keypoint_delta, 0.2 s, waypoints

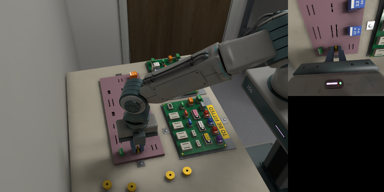R -22 714 484, 1 100 -1, 98 0 22, 14. Base. Camera 730, 0 71 70, 100 0 0

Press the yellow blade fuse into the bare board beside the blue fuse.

R500500500500499500500499500 B500500500
